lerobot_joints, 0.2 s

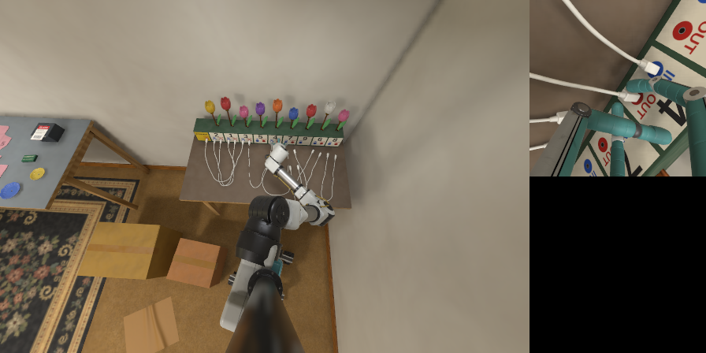R joints -41 18 46 116 8 -66 52, 121 -764 890, 16 -62 -77, 20 -74 64, 47, tips 0 54 154, 16 9 200, -16 9 199. Torso joints 489. Base. Head -72 66. Camera -11 -67 1990, 12 -38 -92, -95 -31 0
{"j1.pos": -41.0, "j2.pos": 17.7, "j3.pos": 45.6, "j4.pos": 115.5, "j5.pos": 8.2, "j6.pos": -65.5, "j7.pos": 52.2, "grip.pos": 27, "thumb_x.pos": 0.0, "thumb_y.pos": 53.7, "thumb_z.pos": 154.5, "index_x.pos": 15.7, "index_y.pos": 9.0, "index_z.pos": 199.6, "middle_x.pos": -15.8, "middle_y.pos": 8.7, "middle_z.pos": 199.3, "t1.pos": 488.8, "forward.pos": 0.0, "left.pos": 0.0, "turn_left.pos": 0.0, "pan.pos": -72.2, "tilt.pos": 65.9}

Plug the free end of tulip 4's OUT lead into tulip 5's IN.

{"j1.pos": -39.6, "j2.pos": 16.8, "j3.pos": 45.4, "j4.pos": 120.0, "j5.pos": 5.5, "j6.pos": -72.5, "j7.pos": 55.4, "grip.pos": 27, "thumb_x.pos": 0.0, "thumb_y.pos": 52.9, "thumb_z.pos": 154.0, "index_x.pos": 16.1, "index_y.pos": 9.1, "index_z.pos": 199.3, "middle_x.pos": -16.1, "middle_y.pos": 8.4, "middle_z.pos": 199.3, "t1.pos": 488.8, "forward.pos": 0.0, "left.pos": 0.2, "turn_left.pos": 0.0, "pan.pos": -72.2, "tilt.pos": 65.9}
